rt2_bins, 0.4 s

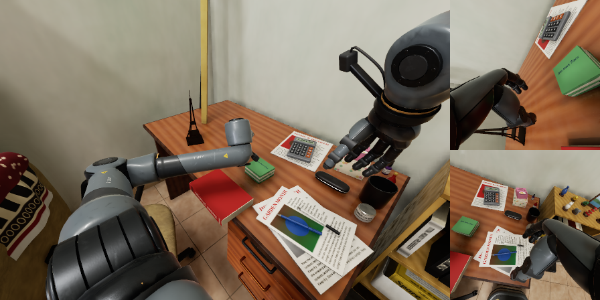R 477 137 309, -22 28 -93, 93 -22 -28, 76, tips 17 0 124, 28 93 125, 6 93 125, -17 92 121. L 535 507 130, 3 53 -85, -96 -22 -18, 59, tips 17 -13 123, 27 -87 125, 6 -90 124, -16 -88 121. Camera 106 68 542, 52 63 -58, 77 -63 0

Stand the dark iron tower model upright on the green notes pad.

0 104 151 95 158 163 97 60 128 128 128 128 127 128 128 127 128 128 128 128 101 191 148 84 104 160 87 128 134 128 128 127 128 128 128 128 128 128 128
